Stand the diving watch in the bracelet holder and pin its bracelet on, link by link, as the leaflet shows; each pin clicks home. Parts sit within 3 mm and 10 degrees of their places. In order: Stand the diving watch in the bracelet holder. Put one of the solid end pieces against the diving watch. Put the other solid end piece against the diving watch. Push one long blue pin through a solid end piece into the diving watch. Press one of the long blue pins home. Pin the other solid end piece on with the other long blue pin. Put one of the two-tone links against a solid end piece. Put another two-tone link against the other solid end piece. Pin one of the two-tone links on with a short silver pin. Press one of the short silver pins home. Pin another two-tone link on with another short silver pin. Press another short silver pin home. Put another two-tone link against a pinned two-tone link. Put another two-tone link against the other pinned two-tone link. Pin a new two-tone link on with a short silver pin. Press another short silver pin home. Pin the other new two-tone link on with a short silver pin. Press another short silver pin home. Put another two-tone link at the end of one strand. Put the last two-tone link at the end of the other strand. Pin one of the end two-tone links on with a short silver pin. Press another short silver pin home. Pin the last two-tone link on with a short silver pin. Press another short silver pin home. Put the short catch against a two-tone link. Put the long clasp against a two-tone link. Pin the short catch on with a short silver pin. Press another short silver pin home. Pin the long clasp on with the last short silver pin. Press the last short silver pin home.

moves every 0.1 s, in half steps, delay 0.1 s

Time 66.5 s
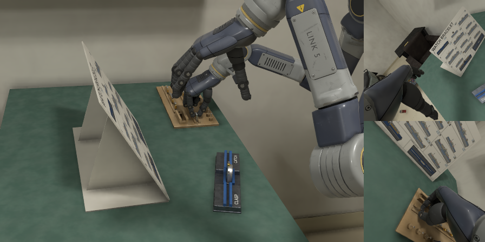C526 R517661595496598517403500478000t515537625i516555626m506543575r490540566l479539559e616637596 L517584453500600500599500484096t515512623i521394624m504394625r487393622l472396602e568596411

Rt501502499i501495498
Rt501507497i501493497m500500497r500500498l500501498
Ri501494498r500500497l501500497
Rm500500497
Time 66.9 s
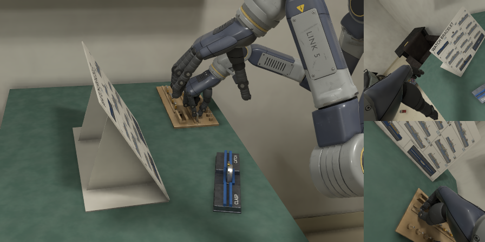C526 R517661595496598517403500478000t515535625i517551625m506544572r490540564l479539558e616637596 L517584453500600500599500484096t515512623i521394624m504394625r487393622l472396602e568596411

Rm500500497r500500497l501500498
hold
Ri501497499m500500497r500500497l500501498
R502498501
R502488501t501508498m500500497r500501498e496494514
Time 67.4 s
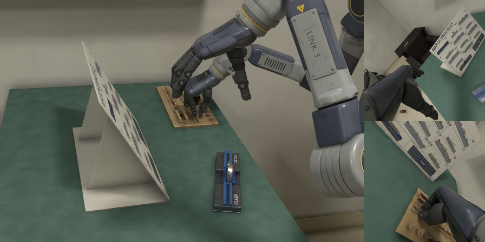C526 R517661595496598517403500478000t515536625i517551625m506544569r490540562l479539555e616637596 L517584453500600500599500484096t515512623i521394624m504394625r487393622l472396602e568596411

R502474499
R504454493
R508442477500502500500
R515444452500506500500
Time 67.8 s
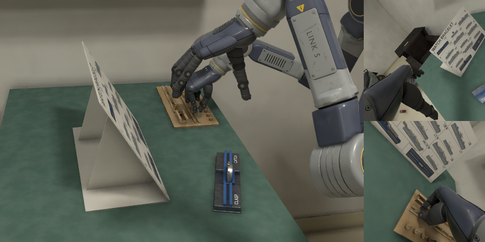C526 R517656594496598517403500478000t515536625i517551625m506544567r490541560l479540554e614636598 L517584453500600500599500484096t515512623i521394624m504394625r487393622l472396602e568596411

R520458425500510500500
R525476405500512500500
R527490398500512500500i500497499r500501499l500501499
R530496394500514500500e481502478
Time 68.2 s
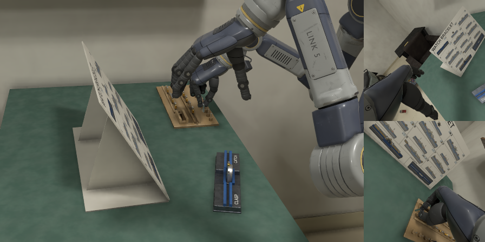C526 R521647579497598517401500484000t515536625i517551625m506544566r490541560l479540554e611636596 L517584453500600500599500484096t515512623i521394624m504394625r487393622l472396602e568596411

R530498394500514500500
R528500396500514500500
R528500394498512499500
R528500394498512499500
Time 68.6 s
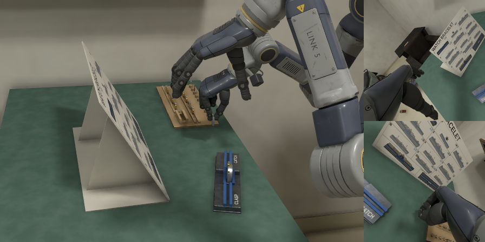C526 R527647556498598518400499495000t515536625i517551625m506544566r490542559l479541553e606637591 L517584453500600500599500484096t515512623i521394624m504394625r487393622l472396602e568596411

R530500396500514500500
R528506404500512500500
R525512414498510499500e451484460
R519524437498508499500
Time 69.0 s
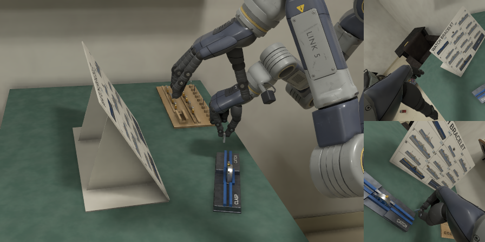C526 R533648531500598518400499505000t515536625i517551625m506544566r490542559l479541553e592633581 L517585453500600500599500484096t515512623i521394624m504394625r487393622l472396602e568596411

R512536464500506500500
R506536485
R503526497
R504514501
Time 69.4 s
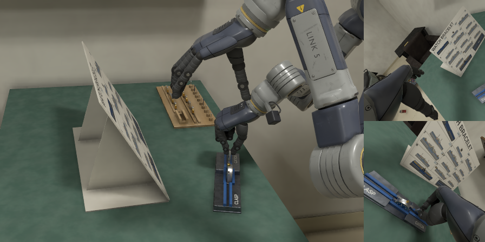C526 R535655523501598518400500509000t515536625i517551625m506544566r490542559l479541553e592634578 L517584453500600500599500484096t515512623i521394624m504394625r487393622l472396602e567596411

hold
hold
R501498502
hold
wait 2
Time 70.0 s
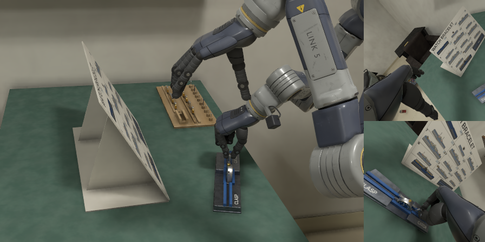C526 R535656523501598517400500509000t515536625i517551625m506544566r490542559l479541553e593634578 L517585453500600500599500484096t515512623i521394624m504394625r487393622l472396602e568596411

R501498504
hold
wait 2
R502502501500502500500
R502502499498506501500
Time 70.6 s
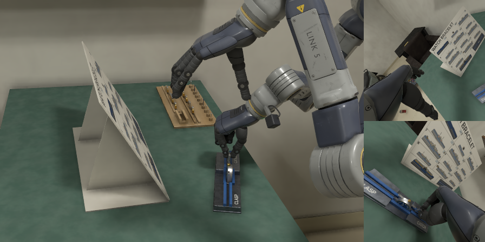C526 R535656524501598517400500509000t515536625i517551625m506544566r490542559l479541553e593634578 L517585453500600500599500484096t515512623i521394624m504394625r487393622l472396602e568596411

R502502499497508503500
R502504499499508504500
R502504499499508504500t502508498i500498499
R501506498497508503500
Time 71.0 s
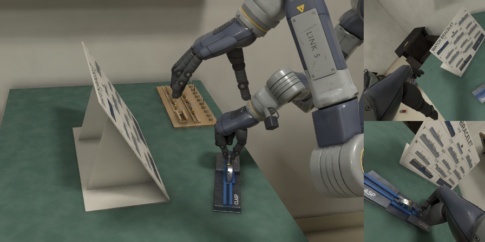C526 R535657523500599516401498514000t515536625i517551625m506544566r490542559l479541553e593635577 L517585453500600500599500484096t515512623i521394624m504394625r487393622l472396602e568596411

R500512500l500500501
R502516501500502500500
R502512499
R502506494
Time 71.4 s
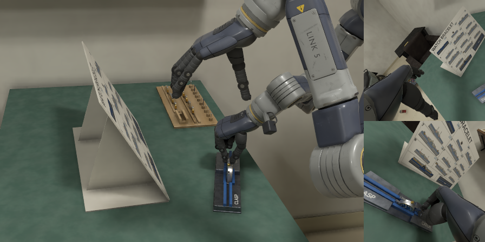C526 R535660523500599516402497518000t515536625i517551625m506544566r490542559l478541554e594635577 L517584453500600500599500484096t515512623i521394624m504394625r487393622l472396602e567596411

R502502492
R502500492
hold
R502500499t501506498
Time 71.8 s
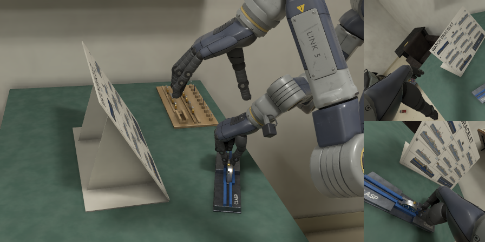C526 R535660521500599516402497518000t515536625i517551625m506544566r490542559l478541554e593635576 L517585453500600500599500484096t515512623i521394624m504394625r487393622l472396602e568596411

R502500501t500502500i500499500
Rt500499500i500501500
Rt500498500i499502501
Rt500497500i499504501
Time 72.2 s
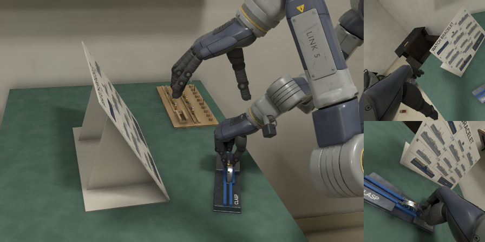C526 R535660521500599515402497518000t515535625i517551626m506544566r490542559l478541554e593635576 L517585453500600500599500484096t515512623i521394624m504394625r487393622l472396602e568596411

Rt500496500i499505501
Rt501493500i499512500m500500504r500500502l500499502
Rt500497499i499509499m500500506l501498503
Rt500501499i499506499l501499504
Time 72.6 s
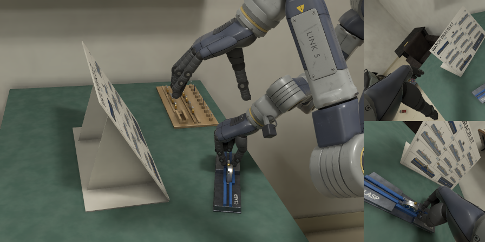C526 R535660521500599516402497518005t515530625i516557626m506544567r490542559l478541555e593635576 L517585453500600500599500484096t515512623i521394624m504394625r487393622l472396602e568596411

Rr500500502l501499503
Rm500500502l500500502
Rr500500502
Rr500500502l500500501
Rm500500501
Rr500500502
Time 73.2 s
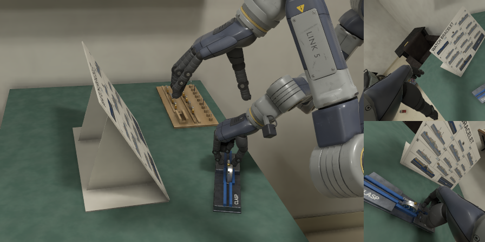C526 R535660521500599515402497518007t515531624i515563626m506543574r490541564l479539559e593635576 L517584453500600500599500484096t515512623i521394624m504394625r487393622l472396602e567596411

R502498501r500499501
R502488501r500499501
R501478504r500499501
R500464515
R496456530500498500500
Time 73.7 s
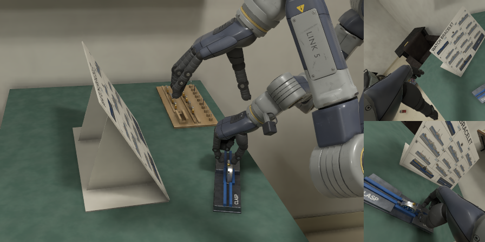C526 R535657521500599516402497517007t515531624i515563626m506543574r490540566l479539559e592634576 L517585453500600500599500484096t515512623i521394624m504394625r487393622l472396602e568596411

R489462557500494500500
R482474582500490500500e529506547
R480486598501488498500
R479494604501488498500
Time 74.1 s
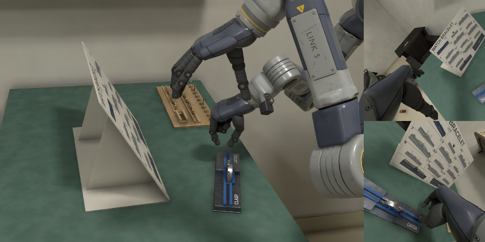C526 R531649535499599515401497512007t515531624i515563626m506543574r490540566l479539559e597635584 L517584453500600500599500484096t515512623i521394624m504394625r487393622l472396602e568596411

R477498603500488500500
R477500603502488501500
R479500604502486501500e541506525
R479500604502486501500
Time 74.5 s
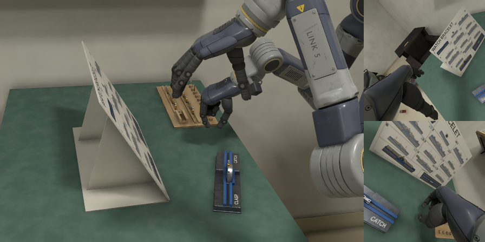C526 R526649555499599516400498504007t515531624i515563626m506543574r490540566l479539559e607637589 L517584453500600500599500484096t515512623i521394624m504394625r487393622l472396602e568596411

R478498606502488501500
R478498606501488498500
R477498603501488498500
R477500603500488500500
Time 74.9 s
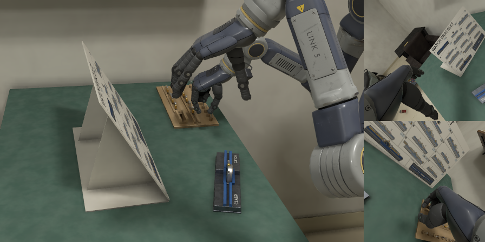C526 R520649580498599516400499493007t515531624i515563626m506543574r490540566l479539559e612637596 L517584453500600500599500484096t515512623i521394624m504394625r487393622l472396602e568596411

R479500604502488501500e499480543
R479500604502488501500
R480500600500488500500
R482504590500490500500
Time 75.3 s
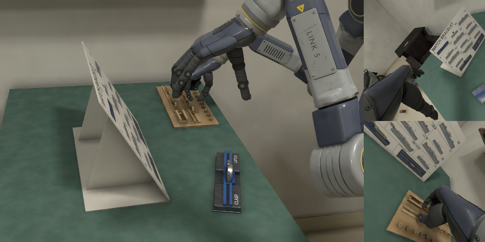C526 R515650603497599517401500484007t515531624i515563626m506543574r490540566l479539559e611632605 L517584453500600500599500484096t515512623i521394624m504394625r487393622l472396602e568596411

R485508571502492501500
R491514549502494501500
R496518524
R500518506
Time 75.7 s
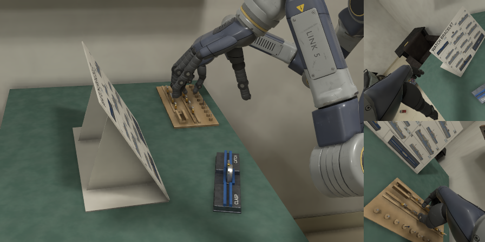C526 R512652616496598517402500478007t515531624i515563626m506543574r490540566l479539559e610630609 L517584453500600500599500484096t515512623i521394624m504394625r487393622l472396602e568596411

R502512499
hold
hold
hold
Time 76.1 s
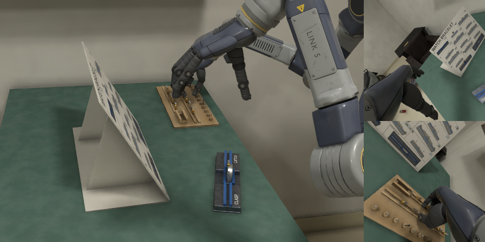C526 R512654617496598517402500478007t515531624i515563626m506543574r490540566l479539559e610630608 L517584453500600500599500484096t515512623i521394624m504394625r487393622l472396602e568596411

hold
hold
hold
R502498499
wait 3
R502508501
R502518501
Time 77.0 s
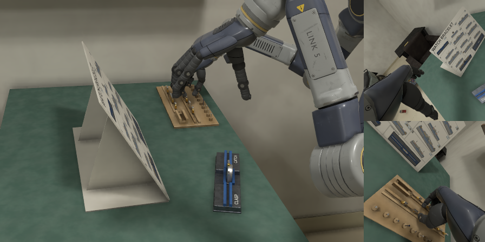C526 R512654616496598517402500478007t515531624i515563626m506543574r490540566l479539559e611630608 L517584453500600500599500484096t515512623i521394624m504394625r487393622l472396602e568596411

R502524501
R502524501500498500500
R502522501
R502518501
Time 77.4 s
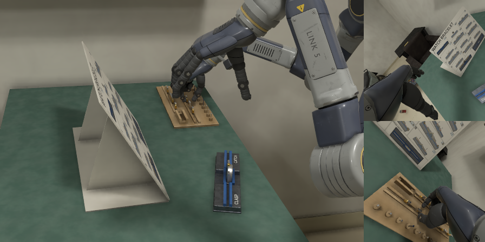C526 R512660616496598517403500477007t515531624i515563626m506543574r490540566l479539559e611631607 L517584453500600500599500484096t515512623i521394624m504394625r487393622l472396602e568596411

R502510501
hold
hold
Rt500503500i500495500
Rt500504500i501495500
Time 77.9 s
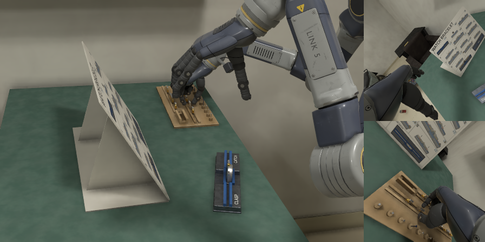C526 R512662616496598517403500477007t515531624i515562626m506543574r490540566l479539559e612632606 L517584453500600500599500484096t515512623i521394624m504394625r487393622l472396602e568596411

Ri501494500
Rt500504500i501494500
Rt500503500i500495500
Rt500503500i501494499
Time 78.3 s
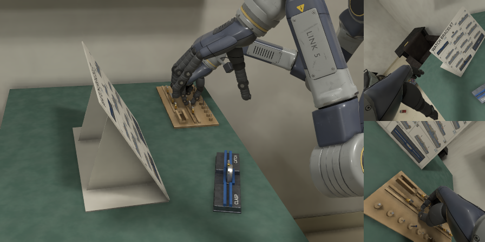C526 R512662616496598517403500477000t515536624i516555626m506543574r490540566l479539559e612632606 L517584453500600500599500484096t515512623i521394624m504394625r487393622l472396602e568596411

Rt500504500i500497499
Ri501495498m500500499
Rt501505498i501494498m500500497r500500497l500500498
Rl501500497
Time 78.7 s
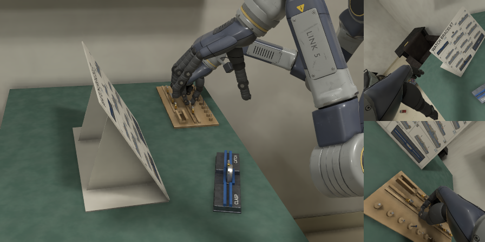C526 R512662616496598517403500477000t515537625i516553625m506544573r490540565l479539559e612632606 L517584453500600500599500484096t515512623i521394624m504394625r487393622l472396602e568596411

Rt501506498i501493498m500500497
Rm500500497r500500497l501501497
Rm500500497
R502496501
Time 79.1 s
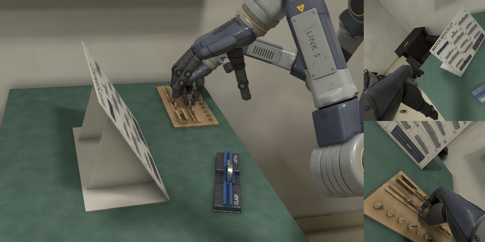C526 R512662616496598517403500477000t515537624i516553626m506544569r491540561l479540555e612632606 L517584453500600500599500484096t515512623i521394624m504394625r487393622l472396602e568596411

R502488501t500506498m500500497r499501498l500501498
R502476499
R503454495500498500500e492486521
R505438489500492500500
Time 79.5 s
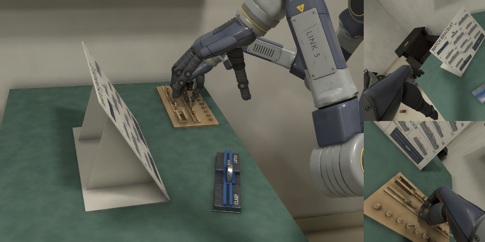C526 R512658616496598517403500477000t515537624i516553626m506544567r490541559l479541554e611631606 L517584453500600500599500484096t515512623i521394624m504394625r487393622l472396602e568596411

R507442473500480500500
R510458453498468499500
R516476434498454499500
R519490420500444500500
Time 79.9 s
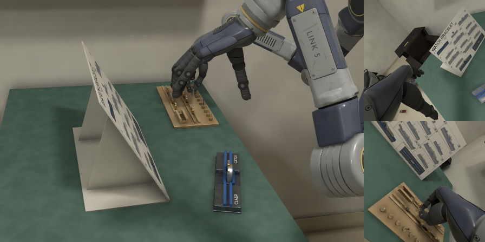C526 R513647609493599516409500460000t515537624i516553626m507544566r490541559l479541554e610628611 L517584453500600500599500484096t515512623i521394624m504394625r487393622l472396602e568596411

R519498412500438500500
R520500408500436500500
R520498408500436500500
R520498408498436499500e471484509
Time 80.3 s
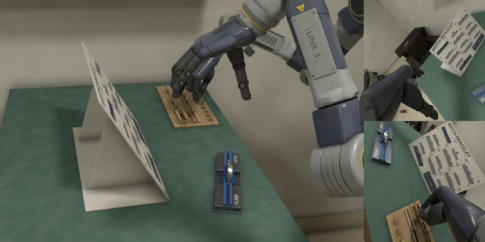C526 R517647589486598512437500423000t515537624i516553626m507544566r490541559l479541554e608628611 L517584453500600500599500484096t515512623i521394624m504394625r487393622l472396602e568596411

R520500408498436499500
R520500408498436499500
R520500408498436499500
R518498410500434500500
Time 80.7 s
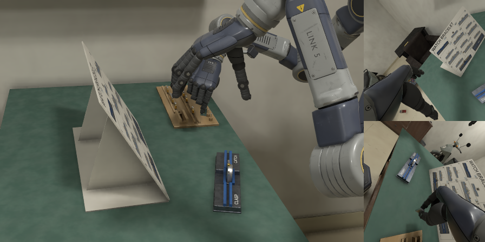C526 R521647566483598502487500401000t515537624i516553626m507544566r490541559l479541554e598624611 L517584453500600500599500484096t515512623i521394624m504394625r487393622l472396602e568596411

R518498410500436500500
R520500410500436500500
R520500410500436500500
R518498410498436499500e429464464
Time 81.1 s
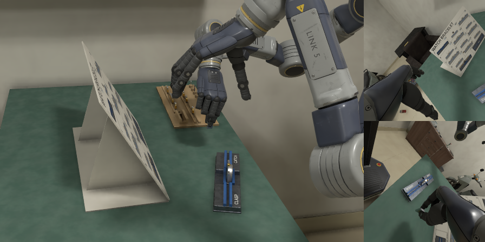C526 R525647548483598495530501405000t515537624i516553626m507544566r490541559l479541554e588620608 L517584453500600500599500484096t515512623i521394624m504394625r487393622l472396602e568596411

R518498408498436499500e427462456
R518500410500436500500
R518500410500436500500
R518498408498436499500
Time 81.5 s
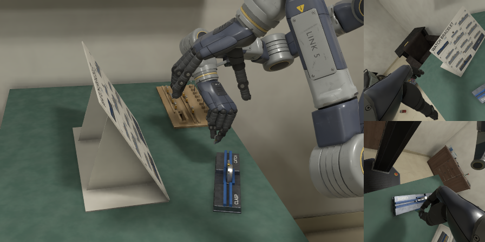C526 R528647528488599488571500430000t515537624i516553626m507544566r490541559l479541554e573612598 L517585453500600500599500484096t515512623i521394624m504394625r487393622l472396602e568596410

R520498408498436499500
R519498412499438502500t502506498i501494498r500501499
R517502420499444502500
R514510431500452500500
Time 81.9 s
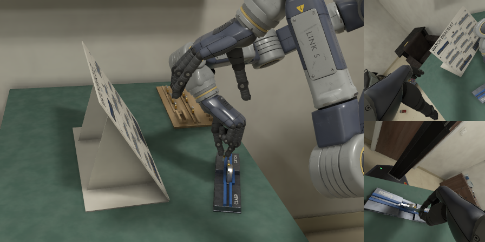C526 R532647508495598483596500471000t515537624i516553626m507544566r490541559l479541553e561604578 L517585453500600500599500484096t515512623i521394624m504394625r487393622l472396602e568596410

R510526455500466500500
R506538477499482502500
R504536493
R502526501499498502500e501498490
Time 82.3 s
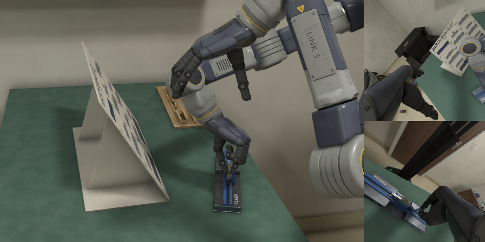C526 R534654498499599483600500492000t516537624i516553626m507544566r490542559l479541553e559599560 L517585453500600500599500484096t515512623i521394624m504394625r487393622l472396602e567596411

R503514503
hold
hold
hold
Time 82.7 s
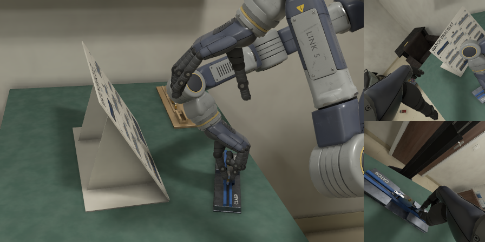C526 R534656499498598483600500492000t516537624i516553626m507544566r490542559l479541553e559599560 L517585453500600500599500484096t515512623i521394624m504394625r487393622l472396602e568596411

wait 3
R503498503
hold
hold
R501500502501500496500
R501502504502502494500
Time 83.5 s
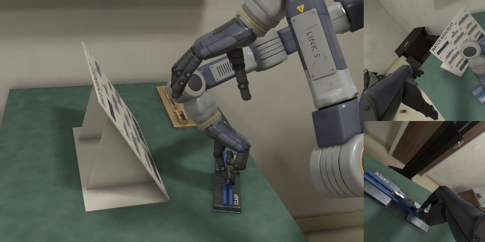C526 R534656499499599483600500492000t516537624i516553626m507544566r490542559l479541553e559599560 L517584453500600500599500484096t515512623i521394624m504394625r487393622l472396602e568596411

R503502503504502493500
R503502505505502491500
R503502505505504491500
R503504505504504493500t500505499i501495499r500500501
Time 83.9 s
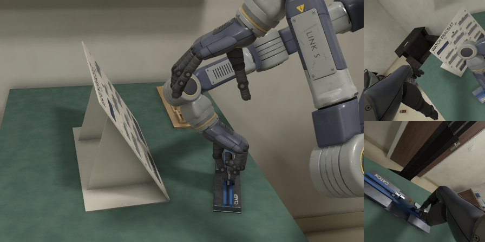C526 R534657499505599486599494490000t516537624i516553626m507544566r490542559l479541553e559598556 L517585453500600500599500484096t515512623i521394624m504394625r487393622l472396602e568596411

R501510504m500500501
R501514502501500498500i501494498l500500501
R503512505
R504508509
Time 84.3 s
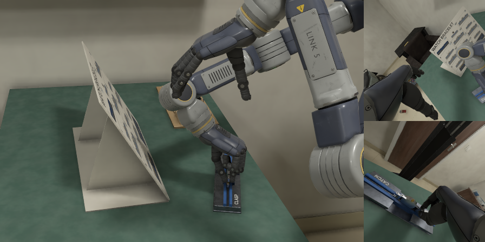C526 R534659500508599487599491489000t515537624i517553626m506544567r490542560l479541554e560598553 L517585453500600500599500484096t515512623i521394624m504394625r487393622l472396602e568596411

R505502512
R505500512
R504500509
Rt501504499i500496499
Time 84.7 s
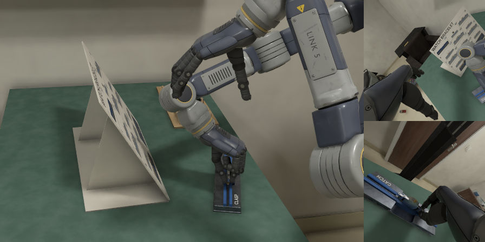C526 R534660502508599487599491489000t515537624i517553626m506544567r490542560l478541554e559599556 L517584453500600500599500484096t515512623i521394624m504394625r487393622l472396602e568596411

Rt500501500i500499500
Rt500499500i500501500
Rt500498500i500502500
Rt500497500i500503500
